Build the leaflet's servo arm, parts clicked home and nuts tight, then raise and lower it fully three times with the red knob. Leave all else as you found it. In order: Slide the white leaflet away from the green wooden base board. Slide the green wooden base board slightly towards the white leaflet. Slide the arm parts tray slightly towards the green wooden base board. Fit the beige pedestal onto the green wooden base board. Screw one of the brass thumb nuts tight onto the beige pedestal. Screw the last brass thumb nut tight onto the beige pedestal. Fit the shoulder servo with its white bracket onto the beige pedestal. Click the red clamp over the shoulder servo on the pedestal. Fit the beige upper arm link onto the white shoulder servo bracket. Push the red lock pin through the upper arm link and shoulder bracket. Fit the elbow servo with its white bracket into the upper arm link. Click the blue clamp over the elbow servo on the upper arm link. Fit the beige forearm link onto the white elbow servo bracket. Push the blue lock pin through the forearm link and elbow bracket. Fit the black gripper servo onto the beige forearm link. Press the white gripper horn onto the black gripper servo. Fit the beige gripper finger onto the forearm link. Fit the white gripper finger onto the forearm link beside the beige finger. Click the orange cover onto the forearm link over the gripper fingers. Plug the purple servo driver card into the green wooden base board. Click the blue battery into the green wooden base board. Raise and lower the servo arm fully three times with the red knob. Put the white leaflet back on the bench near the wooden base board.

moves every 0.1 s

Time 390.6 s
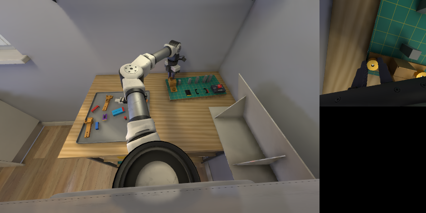C554 R522635412500600500549500413023e473569337 E497554

R499501501500562501500
R499501501500562501500
R499501501500563501500
R499501501500563501500
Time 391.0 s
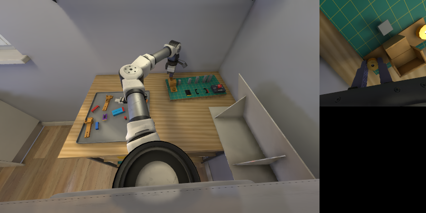C554 R522635412500600500464500407023e473570337 E497554

R499501501500562501500
R500501501501562501500
R500501501501563501500
R500501501500563501500
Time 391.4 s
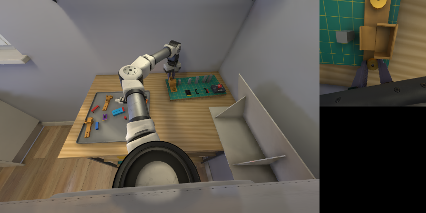C554 R522635412500600500405500468023e472571337 E497554

R500501501500549501500
R500501501500527500500
hold
hold
